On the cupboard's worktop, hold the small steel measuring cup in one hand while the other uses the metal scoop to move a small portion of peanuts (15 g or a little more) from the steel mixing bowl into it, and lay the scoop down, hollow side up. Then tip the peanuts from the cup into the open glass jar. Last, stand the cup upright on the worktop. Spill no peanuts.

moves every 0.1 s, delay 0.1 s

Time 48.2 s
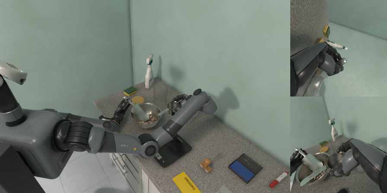C537 R547673450427567515517497598066t517504624i527584625m506591625r484583621e507669375 L474681474560431539509457410015t517469623i525438625m506438624r486440621e366680432

Ri502493499m498487498r497498500
Ri502493500m498487499r497498500
Ri502493500m498487499r497498500
Ri502493500m498487499r497498500
Ri502493500m498487499r497498500
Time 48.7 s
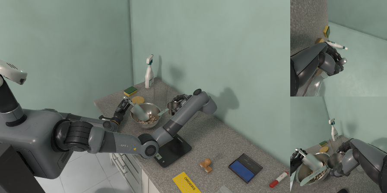C537 R547673450427567515517497598066t517504624i527584625m506591625r484583621e507669375 L474681474560431539509457410015t517469623i525438625m506438624r486440621e366680432

Ri502493500m498487499r497498500
Ri502493500m498487499r497498500
Ri502493500m498487499r497498500
Ri502493499m498487498r497498500
Ri502493499m498487498r497498500
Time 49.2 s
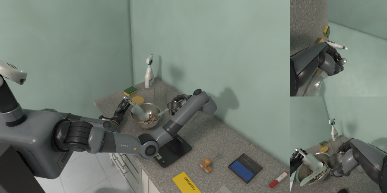C537 R547673450427567515517497598066t517504624i527584625m506591625r484583621e507669375 L474681474560431539509457410015t517469623i525438625m506438624r486440621e366680432

Ri502493500m498487499r497498500
Ri502493500m498487499r497498500
Ri502493500m498487499r497498500
Ri502493500m498487499r497498500
Ri502493500m498487499r497498500
